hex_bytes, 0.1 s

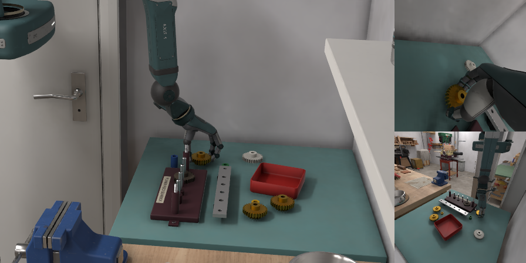R 33 751 1694, 0 100 0, 94 0 35, 47, tips 14 14 125, 21 76 125, 4 77 126. Camera 775, 1 37 93, 100 -3 0

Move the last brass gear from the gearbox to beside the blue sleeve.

800800800800800800AB6800800800800800800800800800
